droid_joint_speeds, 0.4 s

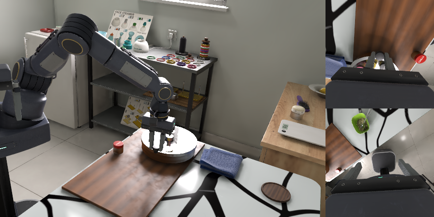R joints -27 39 21 73 -27 86 52, 443 44 328, 0 0 -100, 0 -100 0, 110. L joints 4 51 -69 86 43 57 55, 393 543 93, 0 0 -100, -77 -64 0, 26. Torso joints 494. Base. Camera 1133 45 655, -75 52 -42, 53 84 9

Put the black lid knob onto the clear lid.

[0.00, 0.00, 0.00, 0.00, 0.00, 0.00, 0.00, 0.00, 0.11, 0.11, -0.36, -0.12, 0.28, 0.31, 1.36, 0.85, 0.001, 0.000, 0.000, 0.000]
